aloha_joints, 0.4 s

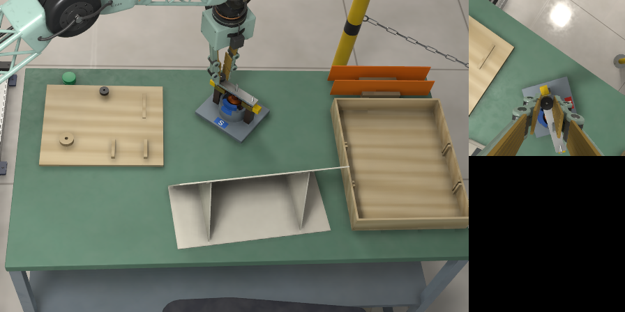R joints -3 62 55 0 63 94, 1067 48 143, 1 0 -100, 100 -3 1, 25. Torso joints 155. Base. Camera 249 -1007 1740, 37 42 -83, 84 -53 10
[-0.046, 1.080, 0.951, 0.000, 1.104, 1.645, 0.14, 0.155, 0.000, 0.000, 0.000]

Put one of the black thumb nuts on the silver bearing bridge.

[-0.047, 1.079, 0.956, -0.001, 1.104, 2.325, 0.08, 0.155, 0.000, 0.000, 0.000]
